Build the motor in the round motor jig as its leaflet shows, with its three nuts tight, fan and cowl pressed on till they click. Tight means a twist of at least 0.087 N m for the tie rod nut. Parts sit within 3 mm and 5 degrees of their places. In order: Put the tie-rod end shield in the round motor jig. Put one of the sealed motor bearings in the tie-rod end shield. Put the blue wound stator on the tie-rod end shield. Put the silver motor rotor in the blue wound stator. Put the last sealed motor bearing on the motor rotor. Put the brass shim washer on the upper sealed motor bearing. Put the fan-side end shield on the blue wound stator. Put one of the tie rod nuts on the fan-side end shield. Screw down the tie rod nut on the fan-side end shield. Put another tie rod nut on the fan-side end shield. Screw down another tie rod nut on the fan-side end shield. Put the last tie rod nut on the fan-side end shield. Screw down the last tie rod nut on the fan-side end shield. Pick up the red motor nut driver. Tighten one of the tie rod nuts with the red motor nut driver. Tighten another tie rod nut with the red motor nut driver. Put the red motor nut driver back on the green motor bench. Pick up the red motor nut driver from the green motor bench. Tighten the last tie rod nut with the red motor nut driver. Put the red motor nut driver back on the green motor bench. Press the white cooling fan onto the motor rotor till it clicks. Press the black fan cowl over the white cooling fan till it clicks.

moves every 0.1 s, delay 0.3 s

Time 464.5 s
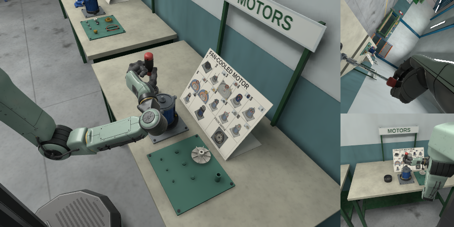C546 R476632437537494593408482536020t519536648i531572650m508577649r486552568e402659371

R499500502
R500501501499500500500
R500502500
R500502500
R500502498
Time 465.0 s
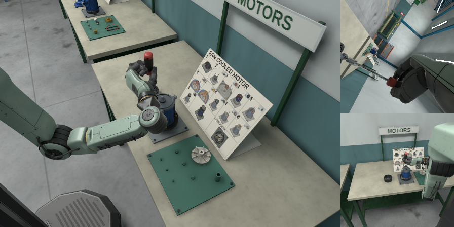C546 R476632438537496593408484536020t519536648i531572650m508577649r486552568e402659371

R500501496
hold
R500501498
hold
R500502499
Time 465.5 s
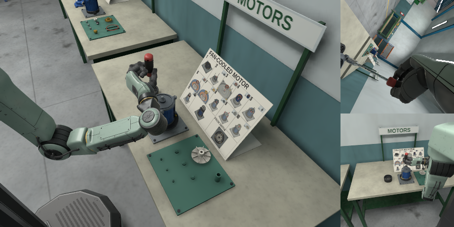C546 R476633437537496593408484536020t519536648i531572650m508577649r486552568e402659371

hold
Rt505538485
hold
hold
R499500505500502500500
R498500509500504501500
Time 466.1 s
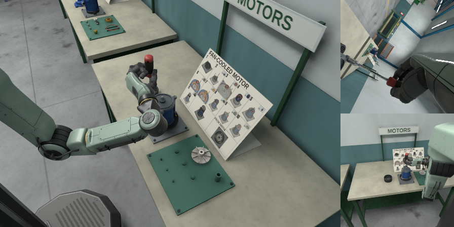C546 R476633436537496593408484536020t520536648i531572650m508577649r486552568e402659371

R498500510499506501500
R498500508499507501500
R498500505500507501500
R498500502500507501500
R498500503498508501500
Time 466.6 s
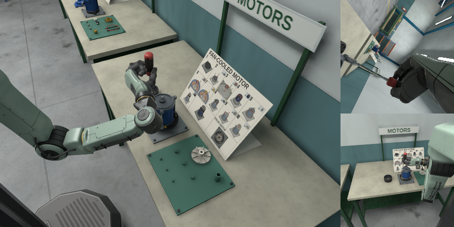C546 R476633440545497589412483544020t519536648i531572649m508577649r486552568e397661372

R498500506497509501500
R498500507496510501500
R497499506496511501500
R497499505497512501500t507538484i497483493
R498499504499515501500
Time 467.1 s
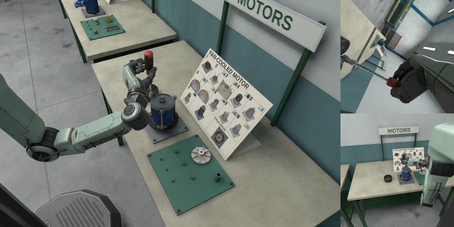C546 R476634442558503581420484558020t519536648i531572649m508577649r486552568e388663372

R498500503500516501500
R497500502499516501500
R498500502499517501500
R499500503500518501500i498485495
R499500503500518501500
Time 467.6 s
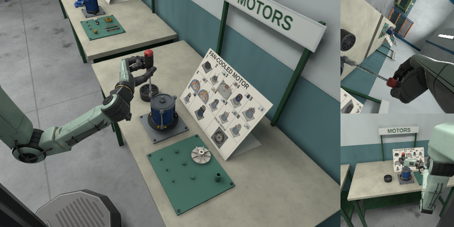C546 R475634444578507563439486578020t519534649i530570648m508576648r486552568e374665372

R498500502499518501500i498486495m499486495
R498500502499518501500t508541483
R497500503499516502500t505531487i498485495m499487495
R497501502500515502500
R497501502500513502500i497485494
